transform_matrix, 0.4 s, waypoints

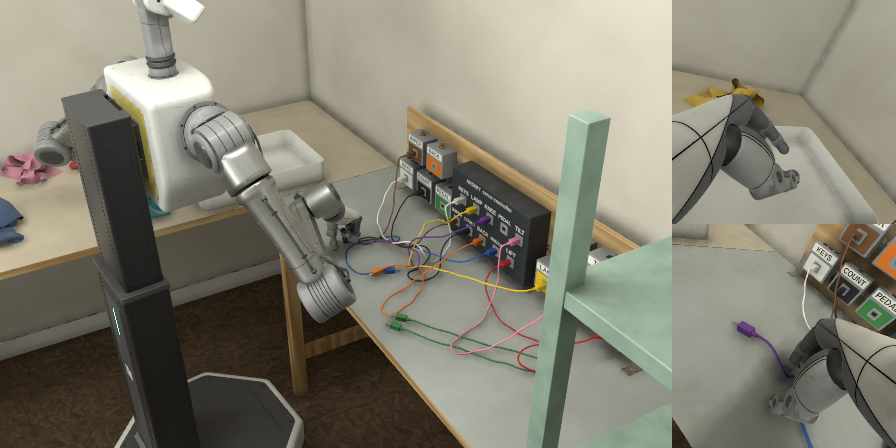R 440 -93 818, -5 13 -99, 96 27 -1, 13, tips 15 30 134, 16 72 135, 7 47 80, -11 44 71. L 381 421 981, 83 -22 -51, -26 -97 0, 13, tips 15 -30 134, 16 -71 135, 7 -47 80, -11 -43 71. Base. Camera -466 -1555 1916, 45 73 -52, 84 -54 -4
right matrix: -0.266 0.963 -0.046 0.440 0.954 0.270 0.132 -0.093 0.140 -0.009 -0.990 0.818; gripper: 0.013; thumb: 0.015 0.030 0.134; index: 0.016 0.072 0.135; middle: 0.007 0.047 0.080; ring: -0.011 0.044 0.071
left matrix: 0.489 -0.258 0.834 0.381 -0.131 -0.966 -0.222 0.421 0.863 -0.001 -0.506 0.981; gripper: 0.013; thumb: 0.015 -0.030 0.134; index: 0.016 -0.071 0.135; middle: 0.007 -0.047 0.080; ring: -0.011 -0.043 0.071
base: 0.000 0.000 0.000

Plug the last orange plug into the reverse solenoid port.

right matrix: -0.299 0.953 -0.051 0.443 0.944 0.303 0.130 -0.103 0.139 -0.009 -0.990 0.852; gripper: 0.012; index: 0.016 0.071 0.135; middle: 0.007 0.046 0.080; ring: -0.011 0.043 0.071
left matrix: 0.488 -0.258 0.834 0.381 -0.131 -0.966 -0.222 0.421 0.863 -0.001 -0.505 0.981; thumb: 0.016 -0.030 0.134; index: 0.017 -0.071 0.135; middle: 0.006 -0.047 0.080
